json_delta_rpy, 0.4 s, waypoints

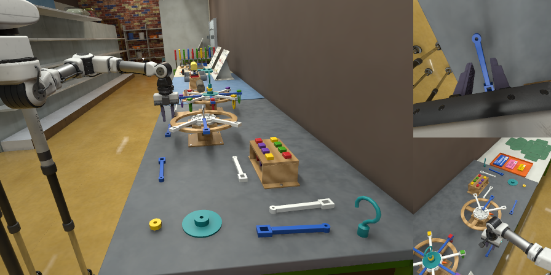R 640 332 52, -1 0 -100, 99 12 -1, 30. Base. Camera 896 -827 402, -7 93 -36, 100 5 -6

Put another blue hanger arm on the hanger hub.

{"arm": {"position": {"x": -1.2, "y": -2.6, "z": -35.7}, "rotation": {"roll": 0.5, "pitch": -0.4, "yaw": 0.0}}}
